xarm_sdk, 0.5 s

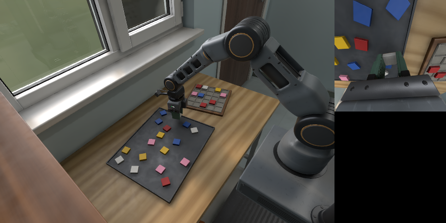R 560 44 56, 0 0 -100, 36 -93 0, 29. Base. Camera 106 545 689, 54 -51 -67, -75 -66 -9
arm.set_servo_cartesian([560.0, 44.3, 56.4, -179.8, 0.2, 21.3])
arm.set_gripper_position(265)
base.move(0.0, 0.0, 0.0)

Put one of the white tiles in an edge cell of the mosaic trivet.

arm.set_servo_cartesian([568.8, 8.4, 76.3, -179.8, 0.2, -0.2])
arm.set_gripper_position(221)
